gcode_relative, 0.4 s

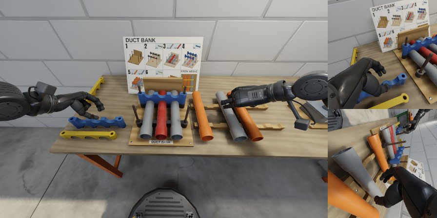R 503 -300 95, 57 -10 -81, 0 99 -12, 49, tips 15 15 125, 24 79 126, 6 79 125, -10 40 66, -21 39 60. L 444 276 104, 0 -44 -90, -100 -2 1, 30, tips 15 -24 124, 24 -69 125, 6 -69 125, -10 -40 66, -21 -39 60. Base. Head 1 39. Camera 167 1 448, 65 1 -76, 1 -100 0

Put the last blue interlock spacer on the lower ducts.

T1 G91 G1 X0.2 Y-0.3 Z-0.2 A0.0 B0.0 C0.0 S49.0
T2 G91 G1 X-0.2 Y0.3 Z-30.5 A-0.5 B-0.5 C0.0 S30.4
